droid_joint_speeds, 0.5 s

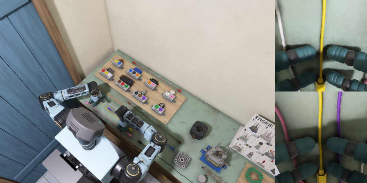R joints 63 4 -92 92 63 -91 94, 344 64 -6, 0 -6 -100, 100 -8 0, 12, tips 18 -14 109, 19 14 109, -19 14 109, -19 -14 109. L joints -4 69 -14 117 59 -86 28, 364 373 -6, 1 6 -100, -100 5 0, 11, tips 19 14 109, 19 -14 109, -19 -14 109, -19 14 109. Torso joints 700. Base. Camera -23 -397 1408, 39 35 -85, 63 -78 -3

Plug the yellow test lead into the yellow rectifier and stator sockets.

[0.00, 0.00, 0.00, 0.00, 0.00, 0.00, 0.00, 1.00, 0.000, 0.022, -0.005, 0.000, -0.020, -0.003, 0.000, -0.018, 0.000, 0.000, 0.018, 0.000, 0.00, 0.00, 0.00, 0.00, 0.00, 0.00, 0.00, 1.00, 0.000, -0.020, -0.005, 0.000, 0.020, -0.005, 0.000, 0.017, 0.000, 0.000, -0.017, 0.000, 0.000, 0.000, 0.000, 0.000]
